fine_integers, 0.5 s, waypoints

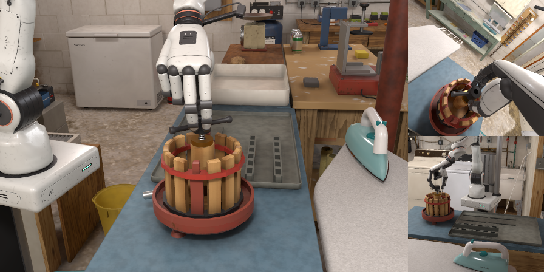R 632 -53 242, 4 -1 -100, 30 -95 2, 37, tips 19 36 176, 34 96 178, 8 93 178, -14 61 80, -32 59 72. Base. Camera 940 -817 538, -34 86 -38, 93 36 -2
63177,-5340,24248,30861,4713,614,3750,1856,3597,17568,3377,9622,17792,843,9332,17826,-1422,6122,7980,-3157,5919,7224,0,0,0

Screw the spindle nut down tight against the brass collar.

63337,-5164,24785,30897,4766,604,4904,2087,3151,17695,3379,10149,17799,850,10262,17823,-1410,5684,9346,-3008,5550,8390,7,6,2
